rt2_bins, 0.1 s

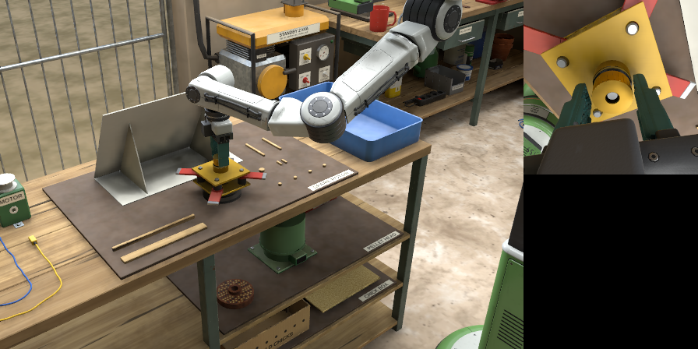R 680 399 129, 0 0 -100, 97 -26 0, 47. Base. Camera -528 1188 903, 68 -53 -50, -62 -79 -1

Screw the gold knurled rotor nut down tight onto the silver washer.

0 128 128 128 128 128 169 126 128 128 128
